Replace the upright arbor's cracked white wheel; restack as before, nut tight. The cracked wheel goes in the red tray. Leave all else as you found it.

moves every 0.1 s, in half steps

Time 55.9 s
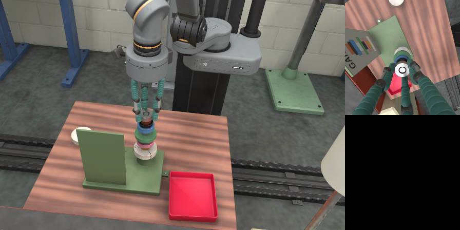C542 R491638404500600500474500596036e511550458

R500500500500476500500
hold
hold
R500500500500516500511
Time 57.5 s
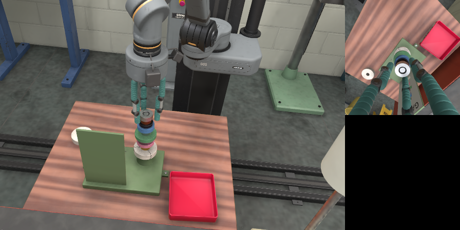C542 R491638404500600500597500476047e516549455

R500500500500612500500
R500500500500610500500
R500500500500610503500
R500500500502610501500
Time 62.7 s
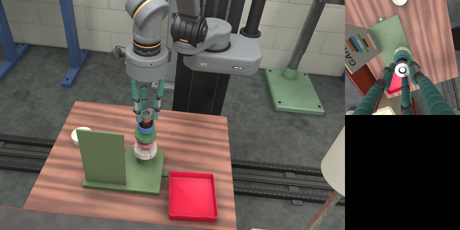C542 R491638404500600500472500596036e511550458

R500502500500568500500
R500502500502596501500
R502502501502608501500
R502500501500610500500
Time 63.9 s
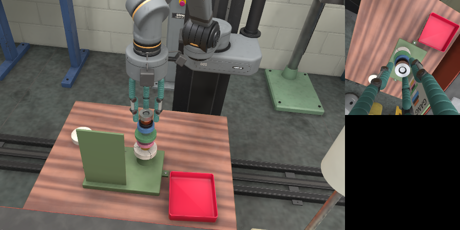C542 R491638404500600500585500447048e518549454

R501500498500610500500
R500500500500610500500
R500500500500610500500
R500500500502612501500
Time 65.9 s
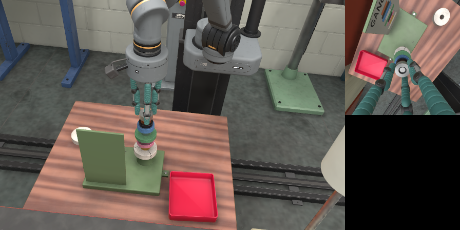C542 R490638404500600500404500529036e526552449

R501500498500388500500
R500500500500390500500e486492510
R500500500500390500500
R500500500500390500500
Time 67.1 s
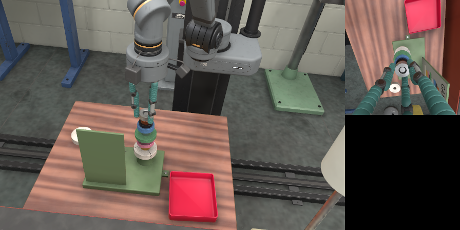C542 R491638404499600500560500420036e520549454

R500502500501388498500
R500502500501388498500
R500502500501390498500
R500502500501390498500
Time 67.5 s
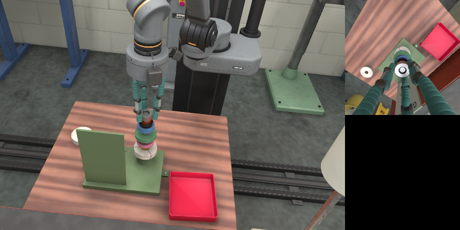C542 R491638404500600499598500480036e517549455

R500502500501390498500
R500502500500390500500
R500502500500388500500
R500502500501388498500
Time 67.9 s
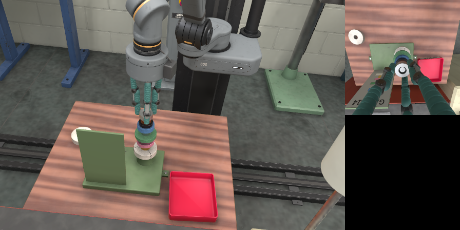C542 R491638404500600499573500568036e514549457

R500502500500390500500
R500502500500390500500
R500502500500390500500
R500502500500394500500
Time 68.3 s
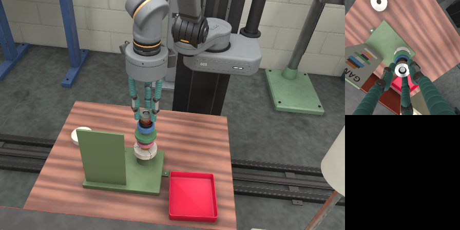C542 R491638404500600500510500600036e512550458

R500498500500420500500
R500494500500450500500
R500492500500476500500
hold
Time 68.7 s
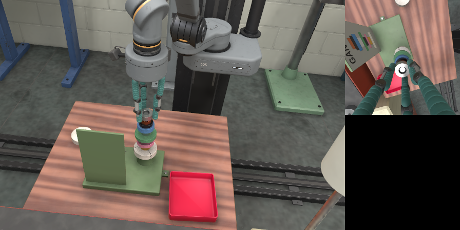C542 R491637404500600500467500595036e511550458

hold
R500496500500516500512
R500500500500536500500
R500502500502568501500
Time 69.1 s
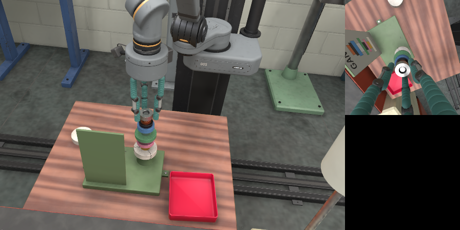C542 R490637404500600500486500599047e511550458

R500504500502596501500
R500502500500608500500
R502502501500610500500
R502502501500612500500
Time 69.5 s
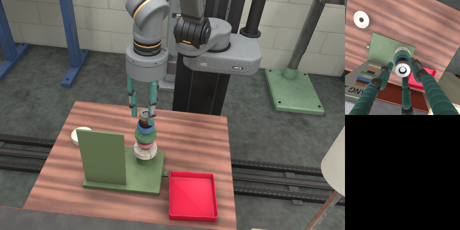C542 R490638404500600500562500578048e513550457

R500500500500610500500
R500500500500610500500
R500500500500610500500
R500500500500610500500
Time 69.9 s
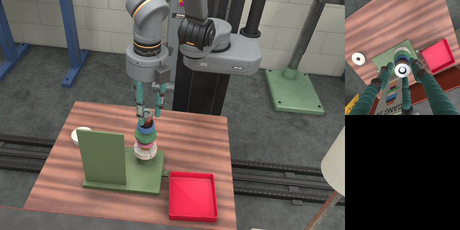C542 R491638404500600500600500506048e515549456

R500500500500612500500
R500500500500610500500
R500500500502610501500
R500500500502610501500
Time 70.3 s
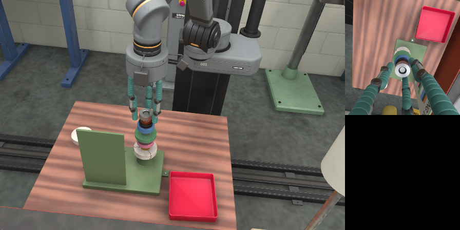C542 R491638404500600500578500438048e518550454

R501500498500610500500
R500500500500610500500
R500500500500610500500
R500500500502610501500
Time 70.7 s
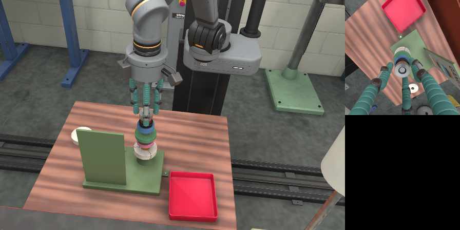C542 R491638404500600500496500400048e521550453

R500500500502610501500
R500500500500610503500
R500500500499610502500
R500500500500610500500
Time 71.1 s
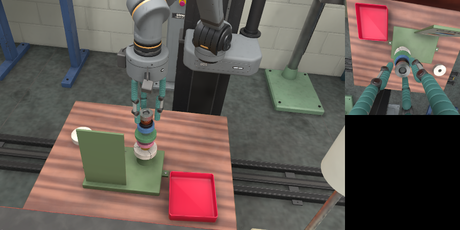C542 R491638404500600500431500428048e523550451

R500500500500610500500
R501500498502610501500
R501500498502610501500
R500500500500610500500
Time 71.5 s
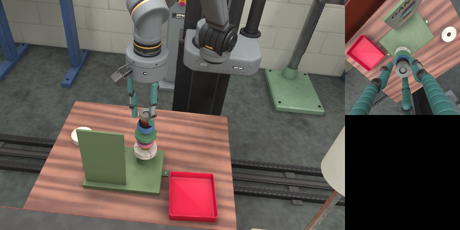C542 R491638404500600500401500514048e525552450

R499500502500608500478
R500500500502596501500
R501500498502574501500
R500500500500514500500
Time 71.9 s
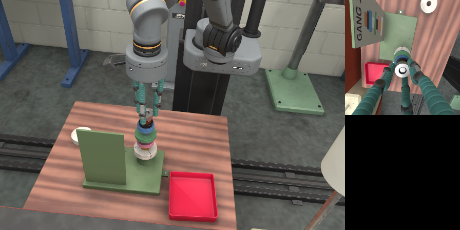C542 R490638404500600500427500569037e527553449

R500500500500450500500
R501500498500412500500
R501500498500394500500
R501500498500390500500
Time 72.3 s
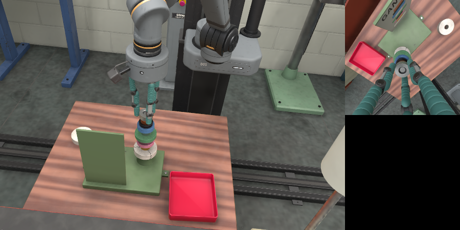C542 R490638404500600501400500508036e526552449

R500500500498390499500
R500500500498390499500
R500500500498388499500
R500500500498388499500
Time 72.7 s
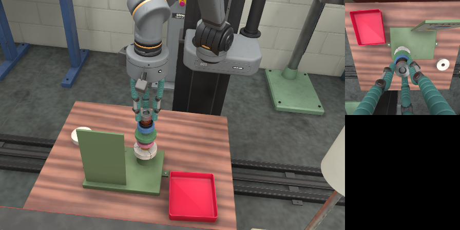C542 R491638404499600500427500432036e524551451

R500500500500390500500
R500500500501390498500
R500500500500390497500
R500500500501390498500
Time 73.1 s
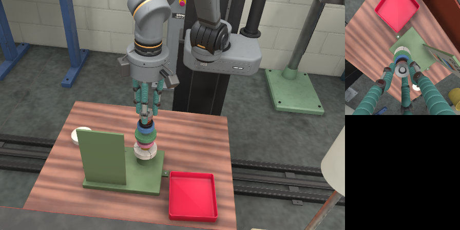C542 R491638404499600500502500400036e522550453

R500500500501390498500
R500500500501390498500
R500500500501388498500e477498508
R500500500501388498500
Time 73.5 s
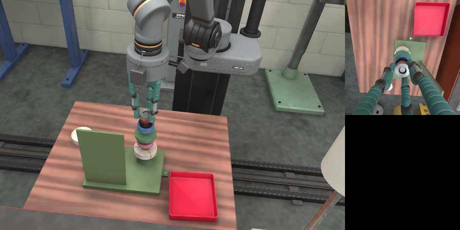C542 R491638404499600499575500434036e519549454

R500502500501390498500
R500502500501390498500
R500502500501390498500
R500502500501390498500
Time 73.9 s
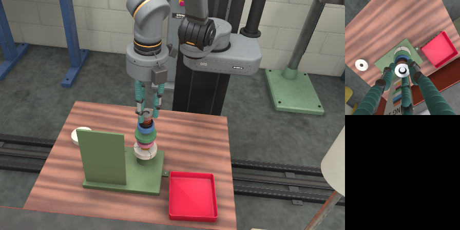C542 R491637404500600499599500511036e516549456

R500502500501388498500
R500502500500388500500
R500502500502390501500
R500502500502390501500
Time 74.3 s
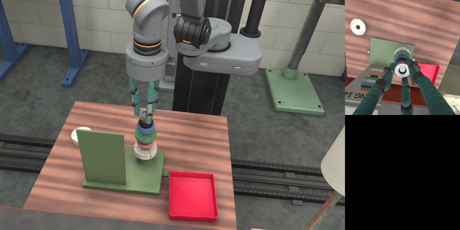C542 R491637404500600499558500581036e513549457

R500502500500390500500
R500502500500390500500
R500502500500394500500
R500498500500420500500
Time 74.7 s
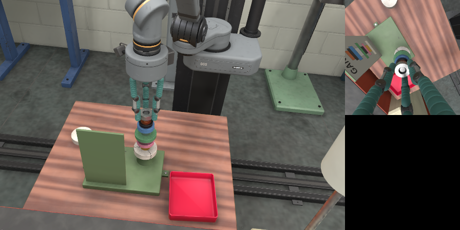C542 R491637404501600500490500600036e511550458

R500494500500450500500
R500492500500476500500
hold
hold
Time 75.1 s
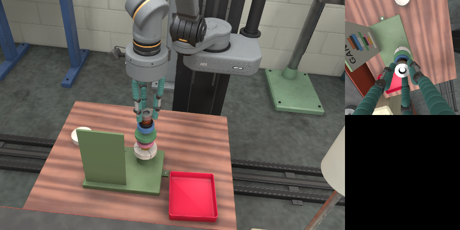C542 R491637404501600500468500595036e510550458

R500496500500516500512
R500500500500536500500
R500504500502566501500
R500506500502594501500
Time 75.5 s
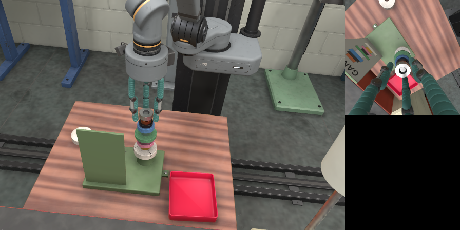C542 R490637404500600500504500600048e511550458

R502502501500608500500
R502500501500612500500
R500500500500612500500
R500500500500610500500
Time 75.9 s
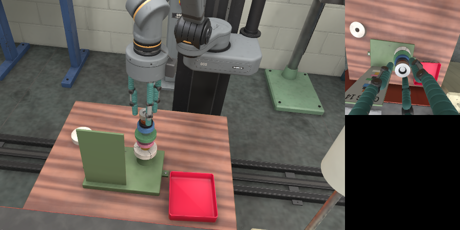C542 R491638404500600500577500564048e513550457

R500500500500610500500
R500500500500610500500
R500500500500610500500
R500500500500610500500
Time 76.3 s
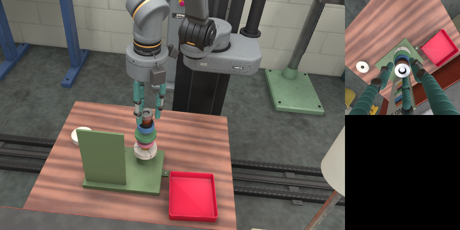C542 R490638404500600499599500485048e516549456

R500500500500610500500
R500500500502610501500
R500500500502612501500
R500500500500610500500
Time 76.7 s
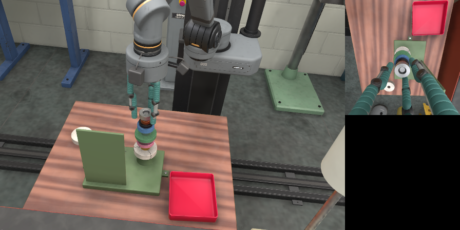C542 R491638404500600500564500423048e519549454

R500500500500610500500
R500500500500610500500
R501500498502610501500
R501500498502612501500
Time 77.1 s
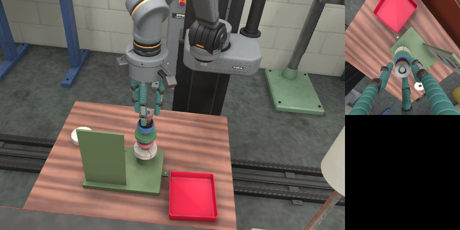C542 R491638404500600501476501403048e521550452

R500500500499612502500
R500500500499610502500
R500500500500608500500
R500500500502610501500
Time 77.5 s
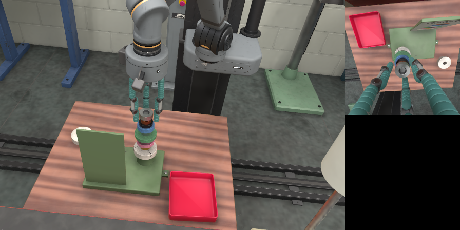C542 R490638404500600500412500453048e523551451

R500500500502610501500
R500500500500610500500
R500500500500610500500
R500500500502608501478
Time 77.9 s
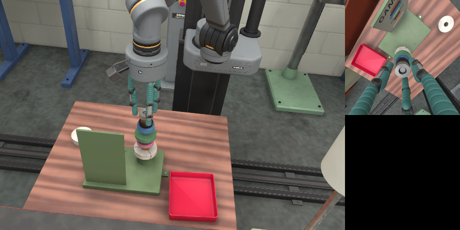C542 R490638404500600500406500534048e525552450

R500500500502596501500
R500500500500574500500
R500500500500514500500
R501500498500450500500
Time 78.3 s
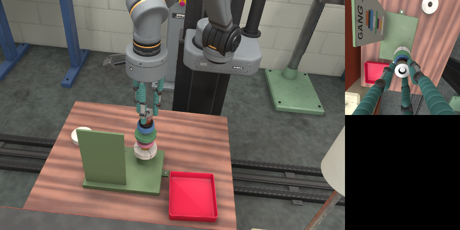C542 R490638404500600500421500561036e526552449

R501500498500412500500
R501500498500394500500
R501500498500390500500
R501500498500390500500
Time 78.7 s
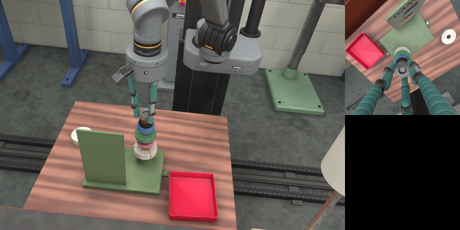C542 R490637404500600501401500488036e525551450

R501500498500388500500
R500500500498390499500
R500500500498390499500
R500500500498390499500
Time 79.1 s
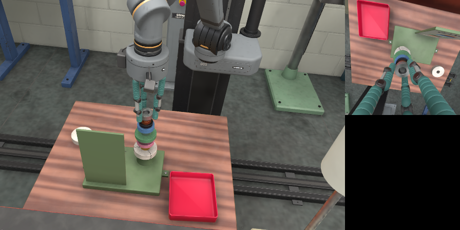C542 R491637404499600500443500418035e523550451

R500500500498390499500
R498500499500390500500
R498502499500390500500
R500500500501390498500
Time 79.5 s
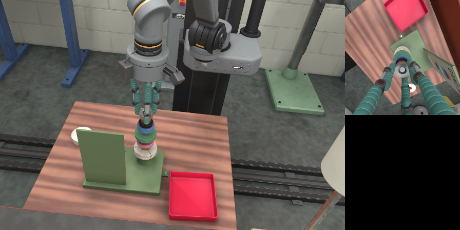C542 R490637404499600500522500403035e521550453

R500500500501390498500
R500502500500390500500
R500502500498390499500
R500500500501390498500
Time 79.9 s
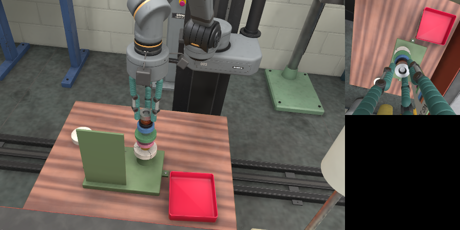C542 R491637404499600499582500442035e519549455

R500500500501390498500
R498502499500390500500
R500502500500390500500
R501502498500390500500
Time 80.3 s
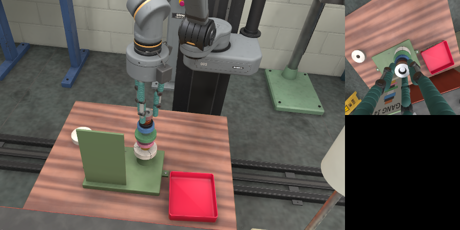C542 R491637404500600500595501532035e516549456

R500502500501390498500
R500502500501388498500
R500502500500388500500
R500502500500390500500
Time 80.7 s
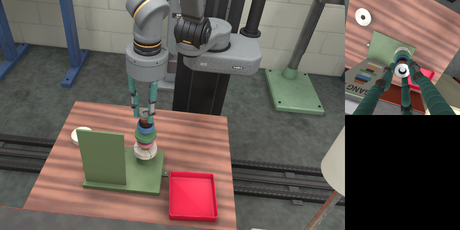C542 R490637404500600500540500592035e513550457

R500500500500390500500
R500500500501396498500
R500496500501422498500
R500492500500452500500
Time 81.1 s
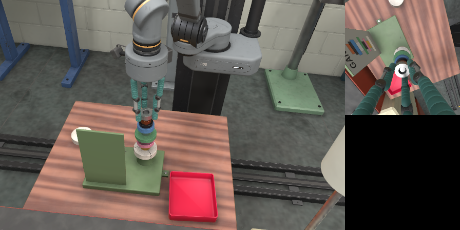C542 R490637404501600501474500596035e511550457

R500492500499476502500
R500496500
hold
hold
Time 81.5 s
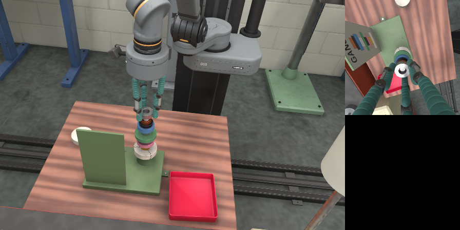C542 R490636404500600500467500595035e511550458

R503474502
R507452510
R523458536500506500500
R542480562501514498500
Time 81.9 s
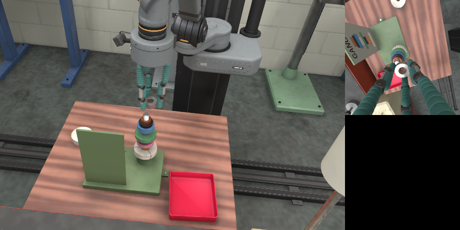C542 R494629409500600499471500596035e513548463

R554510575501518498500
R554536575501518498500
R545564564503522500500
R534582549503526500500
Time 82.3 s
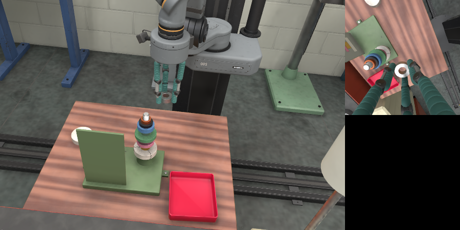C542 R505639424500600500486500599035e520544476

R521596529501524498500
R510602517500522500500
R506602509500522500500
R505602506500520500500
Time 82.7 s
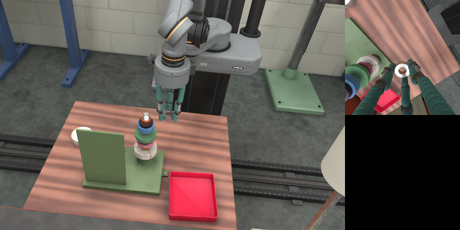C542 R508662427500600501503499600035e519545469

R505600506500522500500
R504598505499522502500
R502594504
R502586501
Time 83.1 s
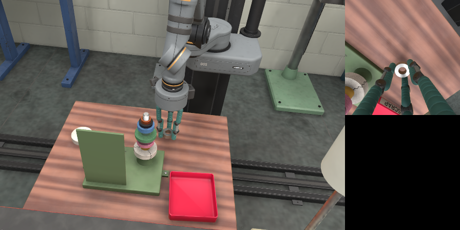C542 R508683429500600501515499599035e515552450

R500564500498500499500
R500538500
R500516500
hold
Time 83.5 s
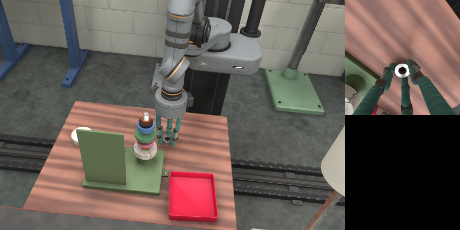C542 R508689429500600500515500599035e513558442

hold
R500506500501500498515
R500502500
hold
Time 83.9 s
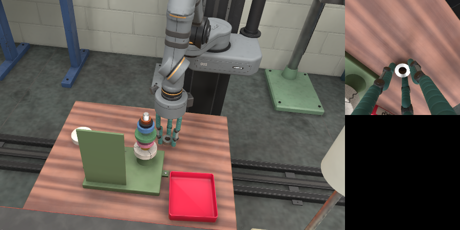C542 R509689429500600500515500599042e513558443

R500502500
hold
hold
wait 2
R500476500
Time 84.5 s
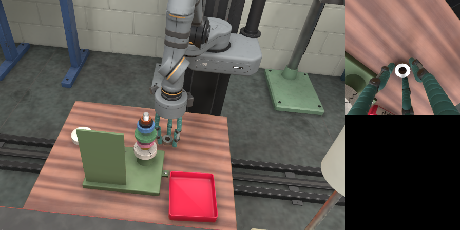C542 R509689429500600500515500599049e513558443

R500448500500500500500
R500426497500504500500e516456575
R500414497500510500492
R496406495500518500500
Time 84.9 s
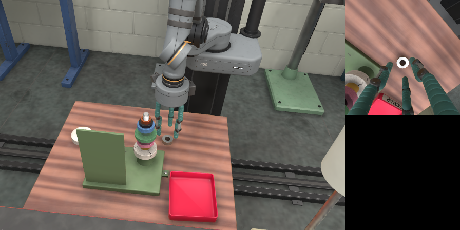C542 R508675428500600499519501598050e516549457

R496400492500526500500
R494396491503530500500
R491396491503530500500
R489402487501532498500
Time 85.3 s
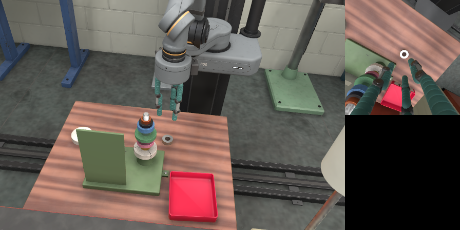C542 R507652427500600499539500592043e521544473

R485408480500532500500
R475420465502530501500
R466432451503526500500
R455452436501522498500
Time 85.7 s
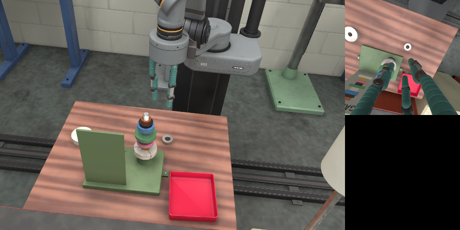C542 R502635420500600500558500581043e520544473

R446470425500520500500
R448502429500516500500
R458532441500512500500
R474546464499506502500
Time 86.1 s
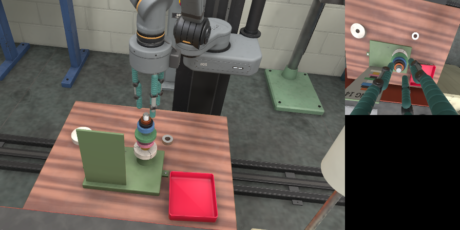C542 R492635405501600501568499574043e514549458

R490548486498502503477
R500532500
R500512500
R500502500
